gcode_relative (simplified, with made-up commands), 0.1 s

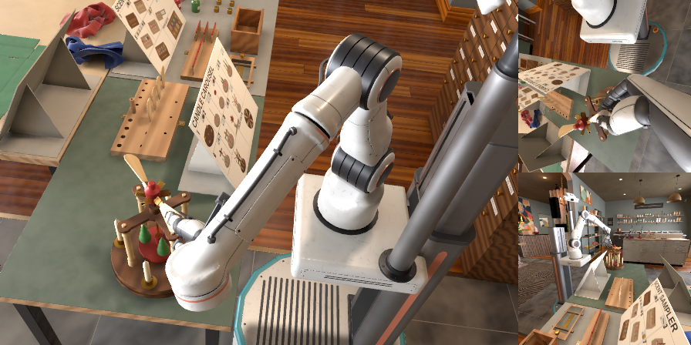R 452 214 276, 70 -64 -32, -59 -27 -77, 0, tips 23 59 176, 31 80 177, 6 78 175, -14 57 94, -30 56 85. Base. Camera 286 770 1059, 1 -68 -74, -99 -10 9

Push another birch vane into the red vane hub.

G91 G1 X0.3 Y-0.5 Z0.7 A0.2 B0.2 C0.0 S0.0
